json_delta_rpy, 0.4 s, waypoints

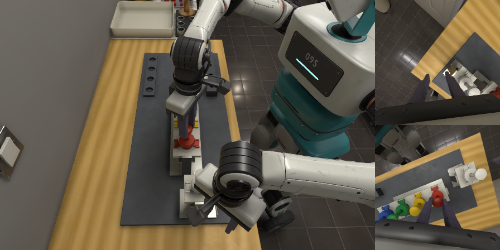R 532 13 216, 0 0 -100, 77 64 0, 31. L 548 268 194, 0 0 -100, 47 -88 0, 50. Base. Camera 691 401 777, -23 -57 -79, -93 36 2

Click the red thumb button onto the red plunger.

{"right": {"position": {"x": -0.1, "y": 0.0, "z": 0.0}, "rotation": {"roll": 0.0, "pitch": -0.1, "yaw": 0.1}, "grip": 0.35}, "left": {"position": {"x": -0.2, "y": -0.6, "z": 1.4}, "rotation": {"roll": 0.0, "pitch": -0.1, "yaw": 0.0}}, "base": {"forward": -0.1, "left": 0.0, "turn_left": 0.0}}
